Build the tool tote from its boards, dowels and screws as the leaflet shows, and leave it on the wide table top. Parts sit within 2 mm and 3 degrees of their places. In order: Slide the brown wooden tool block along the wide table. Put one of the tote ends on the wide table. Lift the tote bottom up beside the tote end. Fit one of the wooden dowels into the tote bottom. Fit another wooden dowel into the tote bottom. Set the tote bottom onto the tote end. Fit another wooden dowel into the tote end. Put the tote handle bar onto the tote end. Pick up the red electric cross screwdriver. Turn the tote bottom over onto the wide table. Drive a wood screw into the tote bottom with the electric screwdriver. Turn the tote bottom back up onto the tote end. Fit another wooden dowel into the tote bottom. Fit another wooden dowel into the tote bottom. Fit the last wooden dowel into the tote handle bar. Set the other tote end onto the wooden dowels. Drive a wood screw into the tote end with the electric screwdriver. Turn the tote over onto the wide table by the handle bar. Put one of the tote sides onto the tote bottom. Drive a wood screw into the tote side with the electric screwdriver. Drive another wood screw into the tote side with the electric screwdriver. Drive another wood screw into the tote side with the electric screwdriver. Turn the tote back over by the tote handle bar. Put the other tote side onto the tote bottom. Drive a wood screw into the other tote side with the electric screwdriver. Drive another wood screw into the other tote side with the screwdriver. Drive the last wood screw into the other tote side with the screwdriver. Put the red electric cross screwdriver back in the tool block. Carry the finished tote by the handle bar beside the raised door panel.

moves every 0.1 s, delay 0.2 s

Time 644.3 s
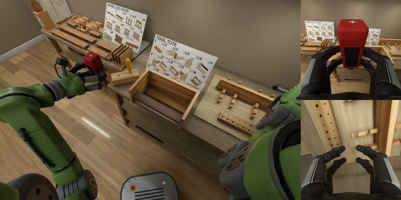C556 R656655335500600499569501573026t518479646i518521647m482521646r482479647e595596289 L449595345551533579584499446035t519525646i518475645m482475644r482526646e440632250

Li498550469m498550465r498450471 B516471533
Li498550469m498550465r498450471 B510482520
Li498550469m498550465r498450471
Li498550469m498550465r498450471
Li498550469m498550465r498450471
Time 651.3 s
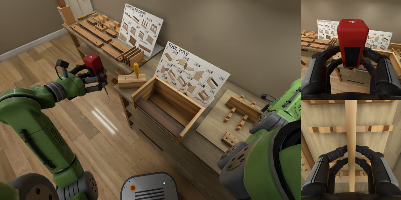C556 R656673335500600500568500573009t519489645i518514646m482514646r482489646e595604288 L449596344551533579584499446035t519525646i518475645m482475644r482526646e441633249

R493463506502500498500 L532497531500518500500i498550469m498550465r498450471
R486461515505500496500 L532496531500518500500i498550469m498550465r498450471
R479459522508500493500 L532495530501518500500i498550469m498550465r498450471
R476458526509500492500 L532496530501518499500i498550469m498550465r498450471
R475457527510500492500 L532496530500518499500i498550469m498550465r498450471
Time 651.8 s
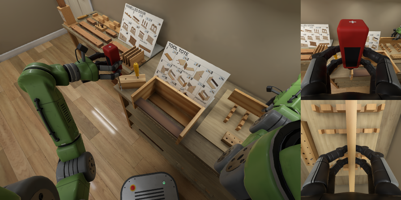C556 R653657338504600503568495573009t519489645i518514646m482513646r482489646e591600287 L465595359571534562566499425035t519525646i518475645m482475644r482526646e438627266

R475457528510500492500 L533496531500517500500i498550469m498550465r498450471
R475458528510500492500e482500503 L533496531501517500500i498550469m498550465r498450471e503484525
R475458528510500492500 L534496531501517500500i498550469m498550465r498450471
R474458528510500492500 L534496532500518501500i498550469m498550465r498450471
R473460527509500492500 L529498528500516501500i498550470m498550465r498450471
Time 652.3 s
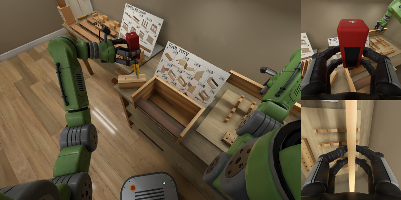C556 R641636354520596521565472570009t519489645i518514646m482513646r482489646e579599286 L484594375587533536538499408035t519525646i518475645m482475644r482526646e439616288

R472463524510500491500 L522504521501512500500i498550470m498550465r498450471
R467470519511500491500 L513511512501507500500i498550469m498550465r498450471
R460477513512500490500 L506517503i498550469m498550465r498450471
R454485508513500489500 L500514498i498550469m498550465r498450471
R451490505513500488500 Li498550470m498550465r498450471
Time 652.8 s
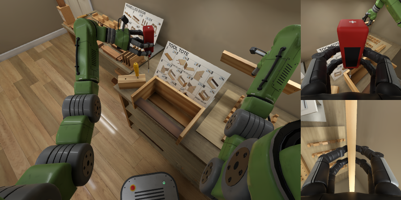C556 R627616368535586537559449563009t519489645i518514646m482513646r482489646e569599287 L498596387593534512513499401035t519525646i518475645m482475644r482526646e443599306

R450494504513500488500 L498499498i498550470m498550465r498450471
R450496505513499488500 Li498550469m498550465r498450471
R451498504513499489500t499532479i501451461m501452461r501546464 Li498550469m498550465r498450471
R451499502513500489500 Li498550469m498550465r498450471
R452506497512500489500 Li498550470m498550465r498450471
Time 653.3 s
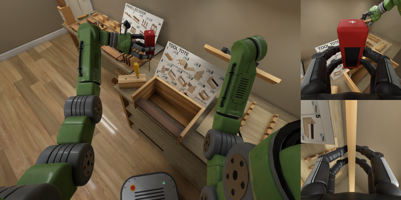C556 R603611373552566555545425548009t519489645i518514646m482513646r482489646e553612276 L499600388593534512513500401035t519525646i518475645m482475644r482526646e444601306

R453514492511500490500e487532476 Li498550470m498550465r498450471e499502504
R456521486510500492500 Li498550469m498550465r498450471
R457526483509500492500 Li498550469m498550465r498450471
R457530481509500492500 Li498550469m498550465r498450471
R457531480509500492500 L500498498i498550470m498550465r498450471
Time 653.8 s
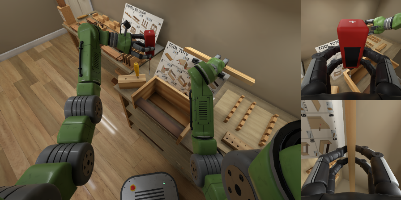C556 R578615372562542566529409531009t518489645i518513646m482513646r482489646e545625262 L499600388593534512513500401035t519525646i518475645m482475644r482526646e444602306

R457531481508500492500 Li498550470m498550465r498450471
R457531481508500492500 Li498550470m498550465r498450471
R457531481509500492500 Li498550469m498550465r498450471
R457531482509500492500 Li498550469m498550465r498450471
R457531482509501492500 Li498550469m498550465r498450471
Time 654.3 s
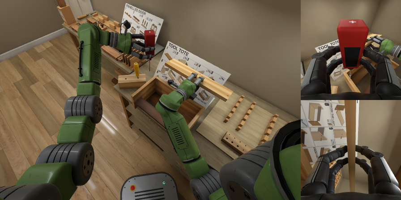C556 R555631362566522572515402516009t518489645i518513646m482513646r482489646e546633249 L499600388593534512513500401035t519525646i518475645m482475644r482526646e444602306

R458532482508501492500 Li498550470m498550465r498450471
R468530486506501494500 Li498550470m498550465r498450471
R482526491504501497500 Li498550470m498550465r498450471
R494517496 Li498550469m498550465r498450471
R499507498500500499500 Li498550469m498550465r498450471
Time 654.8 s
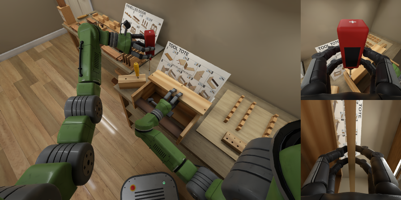C556 R533647354568502574501400501009t518489645i518513646m482513646r482489646e544639252 L499600388593534512513500401035t519525646i518475645m482475644r482526646e444602306

Li498550470m498550465r498450471
Li498550470m498550465r498450471
Li498550470m498550465r498450471
Li498550469m498550465r498450471
Li498550469m498550465r498450471
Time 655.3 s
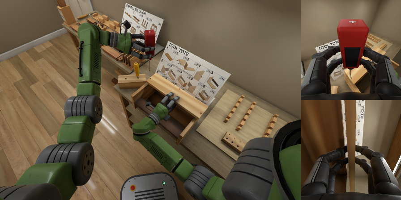C556 R531652353568500573500400500009t518489645i518513646m482513646r482489646e543639253 L499600388593534512513500401035t519525646i518475645m482475644r482526646e444602306

Li498550470m498550465r498450471
Li498550470m498550465r498450471
Li498550470m498550465r498450471
R500499499 Li498550469m498550465r498450471
R501500499 L500498497i498550469m498550465r498450471
Li498550470m498550465r498450471
Li498550470m498550465r498450471
Li498550470m498550465r498450471
Li498550469m498550465r498450471
R499500499502500500500 Li498550469m498550465r498450471
R498504502504500497500 Li498550470m498550465r498450471
R497506504505500496500 Li498550470m498550465r498450471
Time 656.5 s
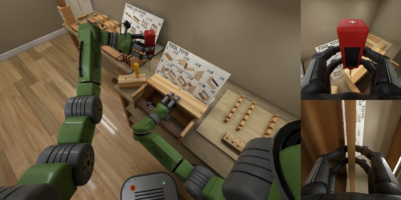C556 R532652353568500573500400500009t518489645i518513646m482513646r482489646e543639253 L499600388593534512513500401035t519525646i518475645m482475644r482526646e444602306

R498507503504500497500 Li498550470m498550465r498450471
R499506501 Li498550470m498550465r498450471
Li498550470m498550465r498450471
R500499498 Li498550470m498550465r498450471
Li498550470m498550465r498450471
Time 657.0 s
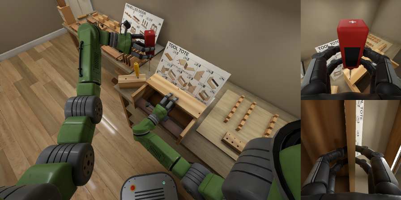C556 R531655355568493573495400495009t518489645i518513646m482513646r482489646e541641255 L499600388593534512513500401035t519525646i518475645m482475644r482526646e445602306

Li498550470m498550465r498450471
Li498550470m498550465r498450471
Li498550470m498550465r498450471
Li498550470m498550465r498450471
Li498550470m498550465r498450471
Li498550470m498550465r498450471
R500498499 Li498550470m498550465r498450471
R501497499 Li498550470m498550465r498450471
R501498500 Li498550470m498550465r498450471
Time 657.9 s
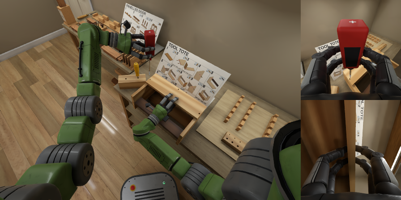C556 R531655355568493573495400495009t518489645i518513646m482514646r482489646e541641255 L499600388593534512513500401035t519525646i518475645m482475644r482526646e444602306

Li498550470m498550465r498450471
R500500499 Li498550470m498550465r498450471
Li498550470m498550465r498450471
Li498550470m498550465r498450471
Li498550470m498550465r498450471
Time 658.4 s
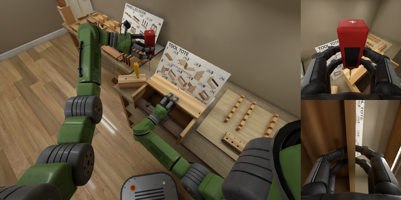C556 R531655355568493573495400495009t518489645i518513646m482514646r482489646e541641255 L499600388593534512513500401035t519525646i518475645m482475644r482526646e444602306

Li498550470m498550465r498450471
Li498550470m498550465r498450471
Li498550470m498550465r498450471
Li498550470m498550465r498450471
Li498550470m498550465r498450471
L500501499i498550470m498550465r498450471
L501511500500501499500i498550470m498550465r498450471
L502519500i498550470m498550465r498450471
Rt501532479m500452460r500545465 L501519500i498550470m498550465r498450471
L500515499i498550470m498550465r498450471
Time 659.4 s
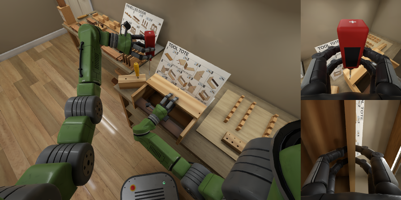C556 R531655355568493573495400495009t518489645i518513646m482513646r482489646e541641255 L499602388594533512513500401035t519525646i518475645m482475644r482526646e444602306

L500512499i498550470m498550465r498450471
L500510498i498550470m498550465r498450471
L500508498i498550470m498550465r498450471
L500508498i498550470m498550465r498450471
L500506498i498550470m498550465r498450471
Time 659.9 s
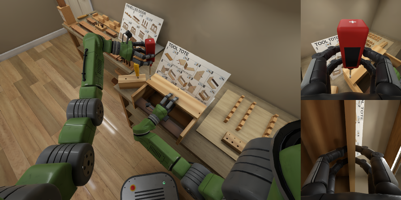C556 R531655355568493573495400495009t518489645i518513646m482513646r482489646e541641255 L499611389594533511512499401035t519525646i518475645m482475644r482526646e445605305

L500504498i498550470m498550465r498450471
Li498550470m498550465r498450471
L500501498500500500500i498550469m498550465r498450471
Li498550469m498550465r498450471
Li498550469m498549465r498450471
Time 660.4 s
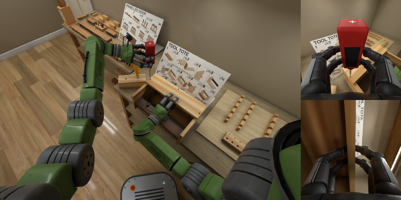C556 R531655355568493573495400495009t518489645i518513646m482513646r482489646e541641255 L499614389594533511512500401035t519525646i518475645m482476644r482526646e445606305

Li498550469m498549465r498450471
Li498550469m498549465r498450471
Li498550470m498549465r498450471
Li498550470m498549466r498450471
L501497499i498550470m498549466r498450471
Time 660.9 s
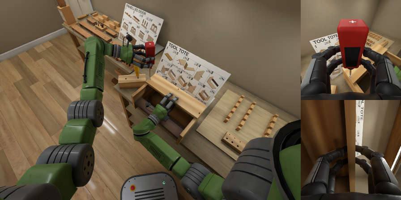C556 R531655355568493573495400495009t518489645i518513646m482513646r482489646e541641255 L499614389594533511512499401035t519525646i518475645m482476644r482526646e445606305

L501495499i498550469m498549465r498450471
L501493499i498550469m498549465r498450471
L501495500i498550469m498549465r498450471
L501499500i498550470m498549466r498450471
L501502499i498550470m498549466r498450471
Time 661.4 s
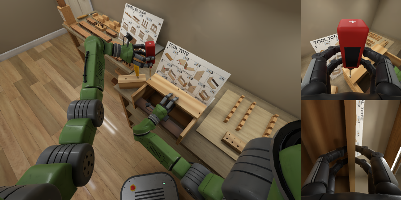C556 R531655355568493573495400495009t518489645i518513646m482513646r482489646e541641255 L500613389594533511512499401035t519525646i518475645m482476644r482526646e445606305

L500502498i498550470m498549466r498450471
L500501498i498550469m498549465r498450471
Li498550469m498549465r498450471
Li498550470m498549466r498450471
Li498550470m498549466r498449471
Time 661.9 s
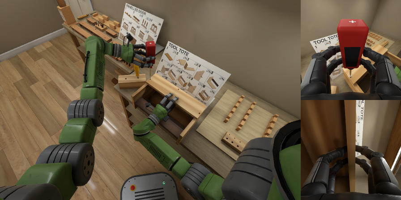C556 R531656355568493573495400495009t518489645i518513646m482513646r482489646e541641255 L500614389594533511512500401035t519525646i518475645m482476644r482526646e445606306

Li498550470m498549466r498449471
Li498550470m498549466r498450471
L500500498i498550470m498549466r498450471
R500500499 L499501497i498550470m498549466r498450471
R500501499 L498503496i498550470m498549466r498450471
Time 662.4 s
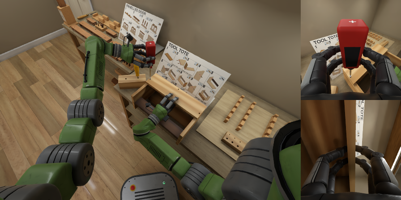C556 R531655355568493573495400495009t518489645i518513646m482513646r482489646e541641255 L500614389594533511512499401035t519525646i518475645m482476644r482526646e445606306

R500502499 L499504497i498550470m498549466r498450471
Rt500532480i500452460r500545466 L499506498i498550470m498549466r498450471
R501503499 L500507499i498550470m498549466r498450471
R501504499 L500508499i498550470m498549466r498449471
Li498550470m498549466r498449471
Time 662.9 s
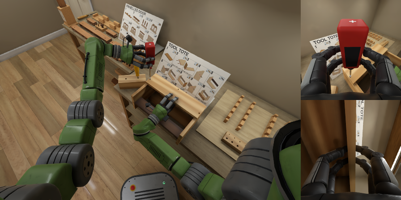C556 R531656356568493573495400495009t518489645i518513646m482514646r482489646e541641256 L499615389594532512512500401035t519525646i518475645m482476644r482526646e445607306

L500508499i498550470m498549466r498449471
Li498550470m498549466r498449471
L500508499i498550470m498549466r498449471
L500509499i498550470m498549466r498449471
Li498550470m498549466r498449471
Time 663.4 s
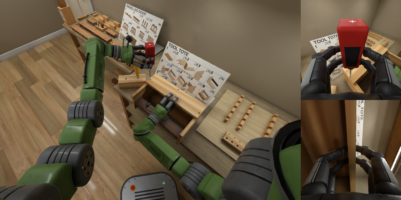C556 R531656356568493573496400494009t518489645i518514646m482514646r482489646e541641257 L499615389594532512513500401035t519525646i518475645m482476644r482526646e445607306

Li498550470m498549466r498449471
Li498550470m498549466r498449471
Li498550470m498549466r498449471
Li498550470m498549466r498449471
Li498550470m498549466r498449471
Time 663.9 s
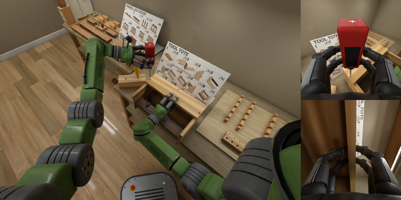C556 R531656356568493573496400494009t518489645i518514646m482514646r482489646e541641257 L499615389594532512513500401035t519525646i518475645m482476644r482526646e445607306

Li498550470m498549466r498449471
Li498550470m498549466r498449471
Li498550470m498549466r498449471
Li498550470m498549466r498449471
Li498550470m498549466r498449471
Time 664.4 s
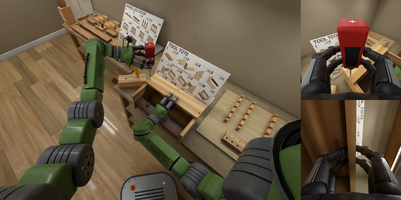C556 R531656356568493573496400494009t518489645i518514646m482514646r482489646e541641257 L499615389594532512513500401035t519525646i518475645m482476644r482526646e445607306

Li498550470m498549466r498449470
L501507499i498550470m498549466r498449470
Li498550470m498549466r498449470
Li498550469m498549466r498449470
L500507499i498550469m498549466r498449470
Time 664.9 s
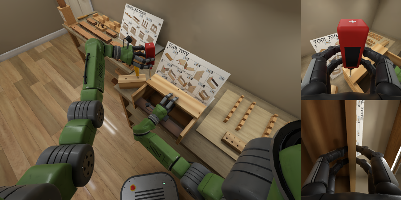C556 R531656356568493573496400494009t518489645i518514646m482514646r482489646e541641257 L499616389594532512513500401035t519525646i518475645m482476644r482526646e445607306

Li498550469m498549466r498449470
L500508499i498550469m498549466r498449470
Li498550469m498549466r498449470
Ri500451459r500544467 Li498550469m498549466r498449470
Li498550469m498549466r498449470
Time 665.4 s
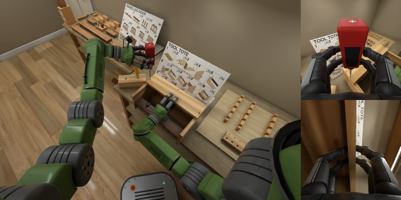C556 R531656356568493573496400494009t518489645i518514646m482514646r482489646e541641257 L499616390594532512513500401035t520526646i518475645m482476644r482526646e445607306

Li498550469m498549466r498449470
L501508498i498550469m498549466r498449470
Li498550470m498549467r498449470
L500508499i498550470m498549467r498449470
L500509499i498550470m498549467r498449470
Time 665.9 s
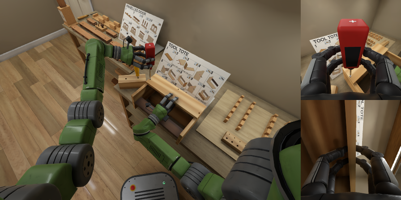C556 R531656356568493573496400494009t518489645i518513646m482514646r482489646e541641257 L499616389594532512513500401035t520526646i518475645m482476644r482526646e445607306

Li498550470m498549466r498449470
Li498550469m498549466r498449470
Li498550470m498549467r498449470
Li498550470m498549467r498449470
L501509499i498550470m498549467r498449470
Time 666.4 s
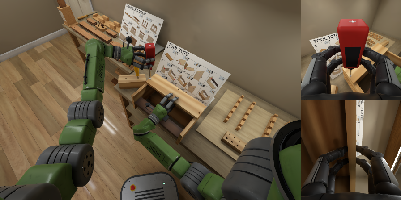C556 R531656356568493573496400494009t518489645i518513646m482514646r482489646e541641257 L499616390594532512513500401035t520526646i518475645m482476644r482527646e445607306

Li498550470m498549467r498449470
L500509498i498550470m498549467r498449470
L500510498i498550470m498549467r498449470
Li498550470m498549467r498449470
Li498550470m499549467r498449470
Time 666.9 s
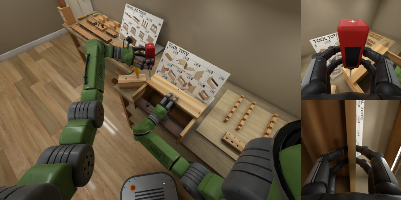C556 R531656356568493573496400494009t518489645i518513646m482514646r482489646e541641257 L499616389594532512513500401035t520526646i518475645m482476644r482526646e445607306

Rt500531481i500451458m500451459 Li498550470m499549467r498449470
L501510499i498550470m499549467r498449470
Li498550470m499549467r498449470
Li498550470m499549467r498449470
L500510499i498550470m499549467r498449470
